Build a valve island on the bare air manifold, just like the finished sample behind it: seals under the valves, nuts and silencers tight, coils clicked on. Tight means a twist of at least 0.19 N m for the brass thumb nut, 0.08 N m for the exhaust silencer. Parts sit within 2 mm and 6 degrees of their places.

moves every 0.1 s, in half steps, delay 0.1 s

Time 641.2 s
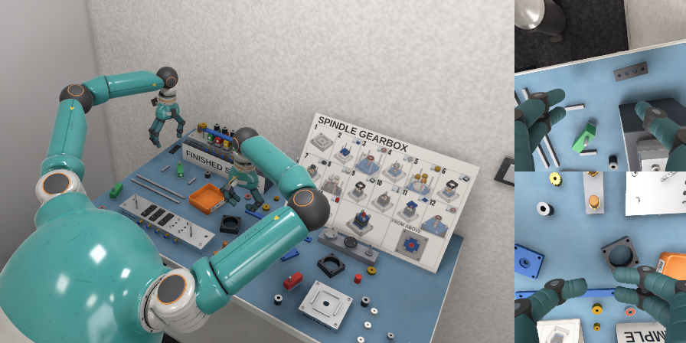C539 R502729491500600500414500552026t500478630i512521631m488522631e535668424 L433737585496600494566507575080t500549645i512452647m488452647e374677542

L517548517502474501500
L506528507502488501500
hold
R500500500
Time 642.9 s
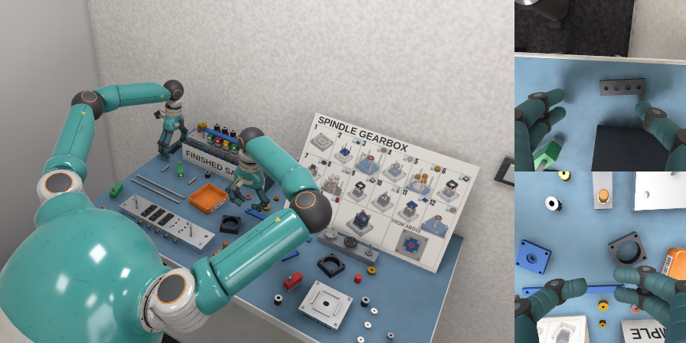C539 R504729491500600500414500552026t500478630i512521631m488522631e536668423 L435751588497600494553507585080t500549645i512452647m488452647e381683544

L500512500
L500512500
L500510500
hold
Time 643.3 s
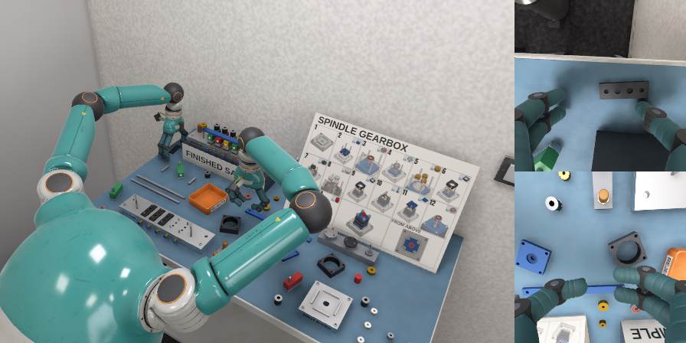C539 R504729491500600500414500552026t500478630i512521631m488522631e536668423 L435753589497600494553506585080t500549645i512452647m488452647e381684544

L500500500
hold
hold
hold
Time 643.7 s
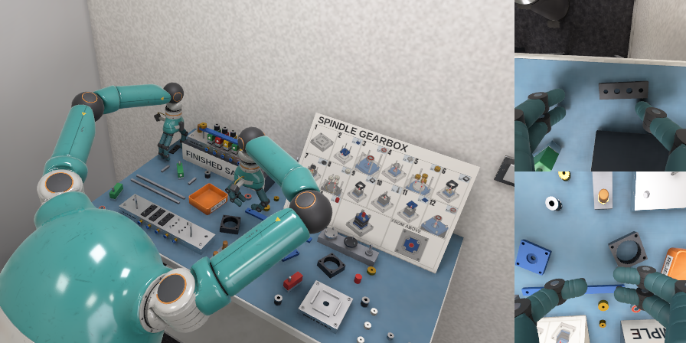C539 R504729491500600500414500552026t500478630i512521631m488522631e536668423 L435753589497600494553507585080t500549645i512452647m488452647e381684544

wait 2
L492502503
L484502507
L478502511
L477502510
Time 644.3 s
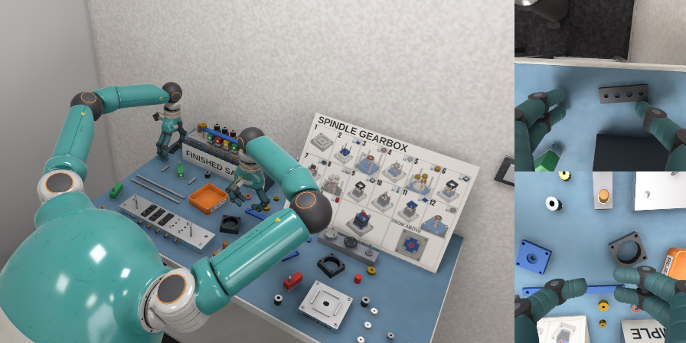C539 R504729491500600500414500552026t500478630i512521631m488522631e536668423 L433753590497600494553506585080t500549645i512452647m488452647e379684544

L477502510
L478502511
L486502507t500499500
hold
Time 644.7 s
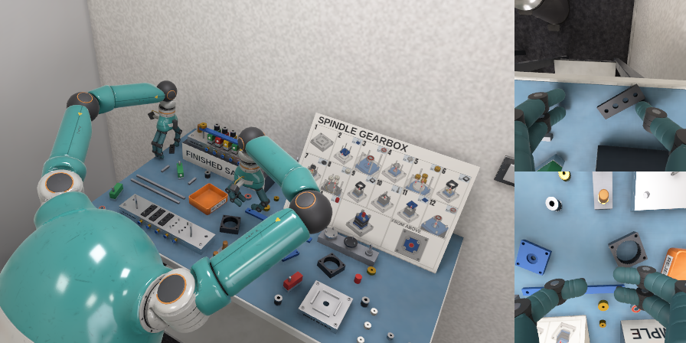C539 R504729491500600500414500552026t500478630i512521631m488522631e536668423 L429753591497600494553506585080t500550645i512452647m488452647e377684544

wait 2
L501502498
L503498499
L503478499
L505456498500502500500t500495500i500504499m500504500
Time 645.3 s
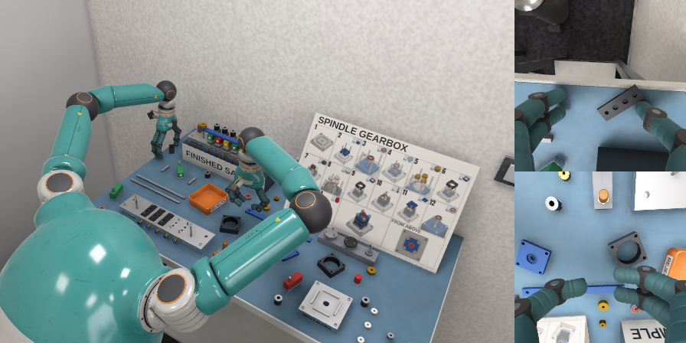C539 R504729491500600500414500552026t500478630i512521631m488522631e536668423 L429752591497600494553507585080t500549645i512452647m488452647e377684544

L510444497501514498500t500490493i500512489m500512490
L517446496503528499500t500489490i500513488m500512489
L526452495503540499500t500491488i500512487m500512486
L530456495503546499500t500490489i500511492m500510491
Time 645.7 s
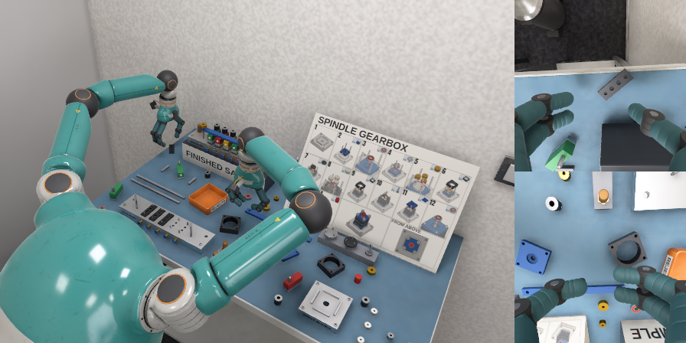C539 R504729491500600500414500552026t500478630i512521631m488522631e536668423 L432740591497600496567505574053t500537636i512467635m488466636e378680543

L525466497503540499500t500492493i500510496m500510495
L519478501503530499500i500508498m500509498
L510490506501522498500t500497499
L505500509501518498500t500497500i500503500
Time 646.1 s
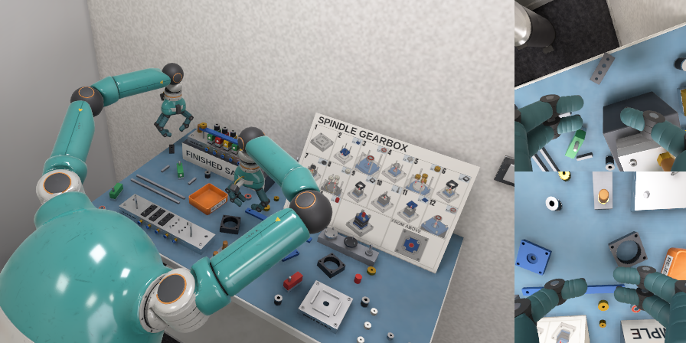C539 R504729491500600500414500552026t500478630i512521631m488522631e536668423 L437735591497600498583503555035t500529629i512477630m488477631e382679543

L497506512501520498500t500494501
L492512514501526498500t500493500i500501500
L486522518501534498500t500497500
L481532520501540496500t500499499i500503499m500503499
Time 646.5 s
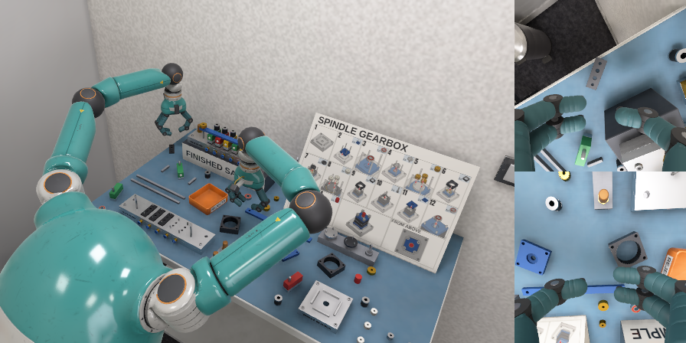C539 R504729491500600500414500552026t500478630i512521631m488522631e536668423 L436737594498600499591502541028t500523629i512478631m488478630e382680543

L480544518501540496500t500501500i500499500m500501500e484512502
L484552513503534499500i500499500m500499500
L491548507503520499500m500499501
L497540503
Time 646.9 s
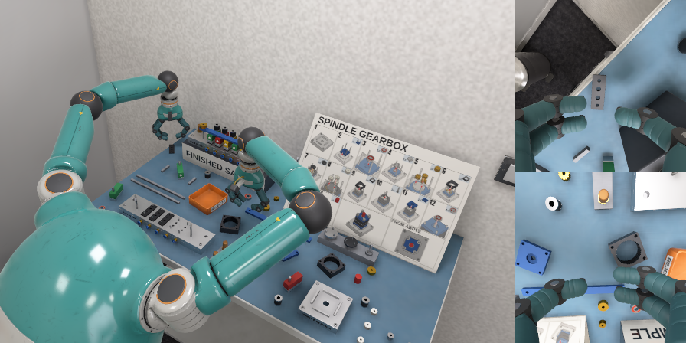C539 R504729491500600500414500552026t500478630i512521631m488522631e536668423 L432747597500600500599500515028t500523629i512478630m488479630e380683544

L499522502
hold
L500502500
hold
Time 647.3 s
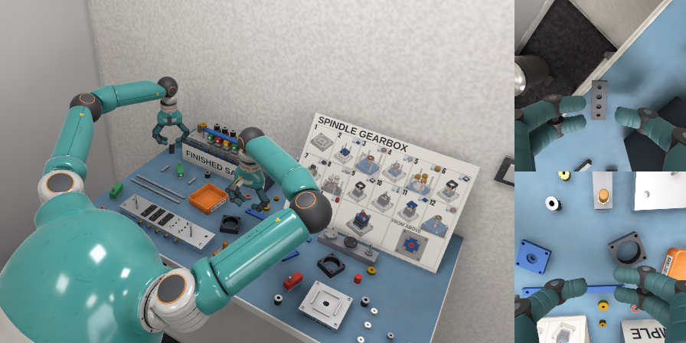C539 R504729491500600500414500552026t500478630i512521631m488522631e536668423 L432751597500600500599500514028t500523629i512478630m488478631e379685545

L500500500
hold
L500508500
L497522501497500501500
L497534503
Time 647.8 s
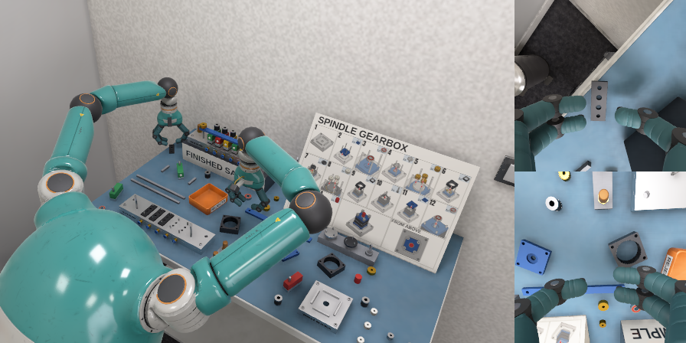C539 R504729491500600500414500552026t500478630i512521631m488522631e536668423 L432753597500600500599500514028t500523629i512478630m488478631e379686545

L499536502
L500526500
L500512500
hold
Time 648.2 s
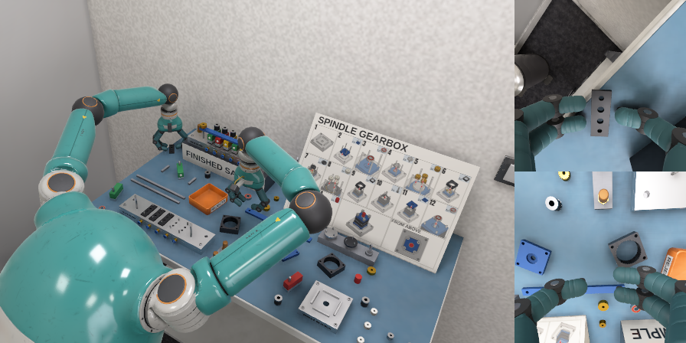C539 R504729491500600500414500552026t500478630i512521631m488522631e536668423 L431758597500600499599500514028t500523629i512478630m488478631e380688545

hold
Lt500495500i500504500m500504500
Lm500505500
Lt500495500i500505500
Lt500497500i500505500m500505500
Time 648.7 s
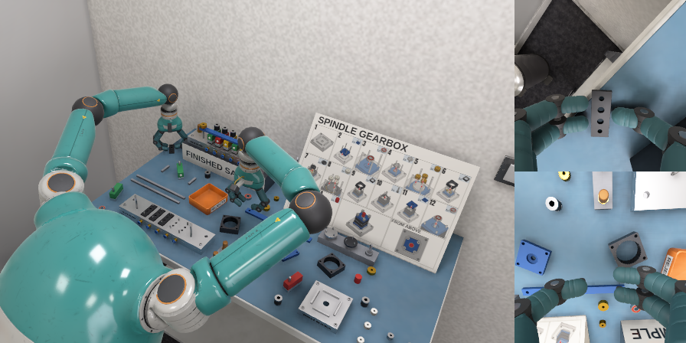C539 R504729491500600500414500552026t500478630i512521631m488522631e536668423 L431758598500600499599500514021t500520629i512481630m488481630e380689545

Lm500505500
Lt500498500i500504500
Lt500500501i500504500m500502500
Lt500500499i500501500
Lt500498498i500501499m500502499
hold
